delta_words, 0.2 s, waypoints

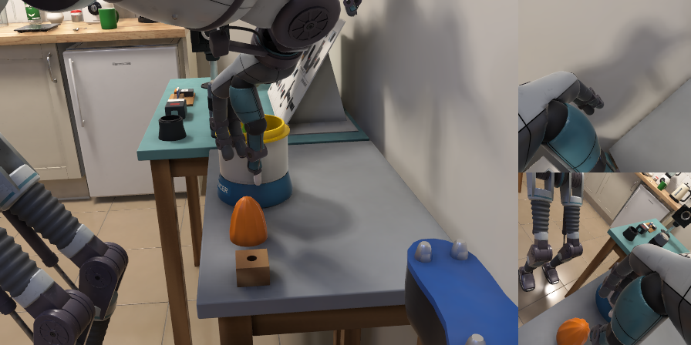R -33 264 681, 1 100 1, -49 0 87, 46, tips 21 25 154, 30 91 155, 6 91 155. L 101 88 987, 0 100 0, -99 0 14, 119, tips 22 14 152, 30 -130 154, 6 -130 154. Camera 399, -1 40 92, 100 4 0

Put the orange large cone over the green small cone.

R left 1 down 26 near 12 tipnear 1 ccw 9 open 1t500499500i500500500m500499500 L right 0 tipaway 0
